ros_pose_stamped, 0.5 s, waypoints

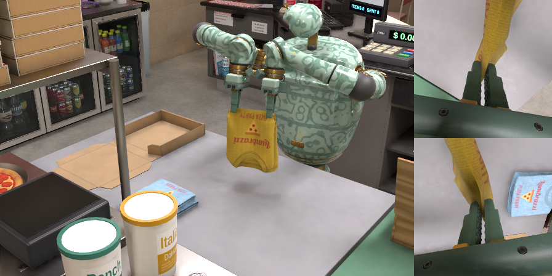R 517 -75 1143, 24 4 -97, 95 19 24, 6. L 491 50 1145, 22 5 -97, -95 -20 -23, 6. Base. Camera 1885 805 1810, -73 -53 -43, -58 81 -1
right_pose: {position: {x: 0.5171, y: -0.0750, z: 1.1434}, orientation: {x: 0.632, y: 0.766, z: 0.090, w: 0.081}}
right_gripper: {position: 0.0064}
left_pose: {position: {x: 0.4908, y: 0.0496, z: 1.1445}, orientation: {x: -0.771, y: 0.627, z: -0.069, w: 0.090}}
left_gripper: {position: 0.0064}
base: {forward: 0.0000, left: 0.0000, turn_left: 0.000}

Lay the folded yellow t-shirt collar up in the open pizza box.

right_pose: {position: {x: 0.5207, y: -0.0728, z: 1.1466}, orientation: {x: 0.674, y: 0.726, z: 0.098, w: 0.092}}
right_gripper: {position: 0.0051}
left_pose: {position: {x: 0.5093, y: 0.0541, z: 1.1469}, orientation: {x: -0.729, y: 0.673, z: -0.084, w: 0.095}}
left_gripper: {position: 0.0057}
base: {forward: 0.0000, left: 0.0001, turn_left: 0.000}
